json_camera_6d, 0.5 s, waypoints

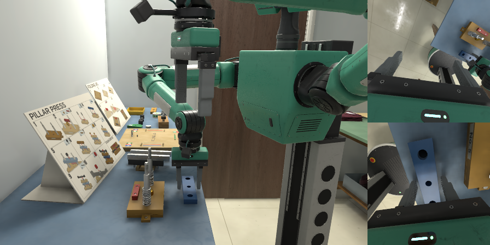R 16 199 888, -2 97 25, -100 0 -5, 51. L 14 -36 489, -2 97 25, -32 -24 92, 110. Base. Camera 431, 2 -97 -24
{"right": {"position": [0.016, 0.199, 0.888], "rotation": [0.048, 0.250, -0.967, -0.999, -0.004, -0.051], "gripper": 0.051}, "left": {"position": [0.014, -0.036, 0.489], "rotation": [-0.948, 0.061, -0.313, -0.318, -0.238, 0.918], "gripper": 0.110}, "base": [0.000, 0.000, 0.000]}

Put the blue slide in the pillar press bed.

{"right": {"position": [0.017, 0.207, 0.890], "rotation": [0.049, 0.256, -0.966, -0.999, -0.010, -0.053], "gripper": 0.051}, "left": {"position": [0.014, -0.036, 0.489], "rotation": [-0.948, 0.060, -0.313, -0.318, -0.237, 0.918], "gripper": 0.110}, "base": [0.000, 0.000, 0.000]}
